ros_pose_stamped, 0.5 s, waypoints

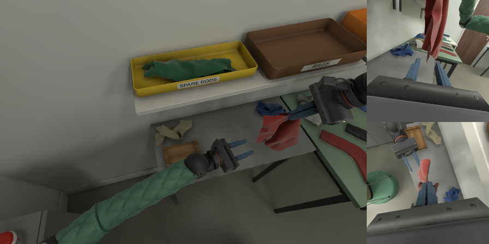R 632 -164 310, 26 41 -87, 97 -11 24, 2. L 623 -61 140, 15 -98 -10, -99 -15 0, 37. Base. Camera 417 211 748, 52 -9 -85, -21 -98 -3
right_pose: {position: {x: 0.6321, y: -0.1638, z: 0.3096}, orientation: {x: -0.703, y: -0.666, z: -0.243, w: 0.060}}
right_gripper: {position: 0.0022}
left_pose: {position: {x: 0.6225, y: -0.0614, z: 0.1397}, orientation: {x: 0.563, y: -0.482, z: 0.510, w: 0.436}}
left_gripper: {position: 0.0372}
base: {forward: 0.0000, left: 0.0000, turn_left: 0.000}

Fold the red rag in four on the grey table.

right_pose: {position: {x: 0.6321, y: -0.1641, z: 0.3096}, orientation: {x: -0.703, y: -0.665, z: -0.243, w: 0.060}}
right_gripper: {position: 0.0000}
left_pose: {position: {x: 0.6298, y: -0.1037, z: 0.1294}, orientation: {x: 0.564, y: -0.483, z: 0.510, w: 0.435}}
left_gripper: {position: 0.0342}
base: {forward: -0.0001, left: 0.0000, turn_left: 0.000}
